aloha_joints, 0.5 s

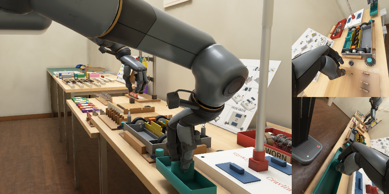R joints -11 68 -16 114 95 -64 -77, 361 -316 893, 0 -1 -100, 0 100 -1, 7, tips 16 35 123, 25 59 124, 6 58 124, -13 42 57. L joints 18 91 -51 128 69 -26 1, 448 260 972, -1 0 -100, -68 73 1, 16, tips 16 -31 124, 25 -63 124, 6 -63 124, -13 -40 66. Torso joints 796. Base. Camera 84 -846 1130, 34 92 -16, 94 -35 0
[0.317, 1.594, -0.895, 2.242, 1.206, -0.458, 0.012, 0.16, 0.016, -0.031, 0.124, 0.025, -0.063, 0.124, 0.006, -0.063, 0.124, -0.013, -0.040, 0.066, -0.186, 1.190, -0.283, 1.988, 1.666, -1.110, -1.353, 0.07, 0.016, 0.035, 0.123, 0.025, 0.059, 0.124, 0.006, 0.058, 0.124, -0.013, 0.042, 0.057, 0.796, 0.000, 0.000, 0.000]

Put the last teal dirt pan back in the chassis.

[0.319, 1.590, -0.896, 2.238, 1.208, -0.459, 0.009, 0.17, 0.016, -0.030, 0.124, 0.025, -0.063, 0.125, 0.006, -0.062, 0.124, -0.013, -0.040, 0.066, -0.168, 1.300, -0.196, 2.203, 1.715, -1.122, -1.128, 0.00, 0.019, 0.055, 0.116, 0.024, 0.048, 0.121, 0.006, 0.049, 0.120, -0.013, 0.041, 0.057, 0.796, 0.000, 0.000, 0.000]
